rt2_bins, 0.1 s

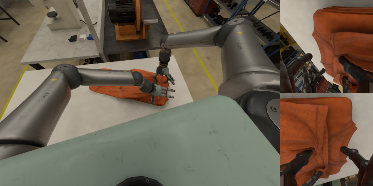R 475 -310 85, -28 4 -96, -46 -89 10, 60, tips 0 -40 145, 23 102 130, 0 38 146, -23 102 130. L 377 -262 96, 7 -58 -81, 58 69 -44, 57, tips 0 37 143, 23 -99 132, 0 -38 146, -23 -102 130. Base. Camera 114 -21 738, 42 -13 -90, -29 -96 0

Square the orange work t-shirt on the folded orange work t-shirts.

0 128 128 133 128 128 128 132 128 128 128 128 128 128 128 128 128 128 128 128 128 128 134 128 128 128 105 128 128 128 128 128 128 128 128 128 128 128 128 128 128 128
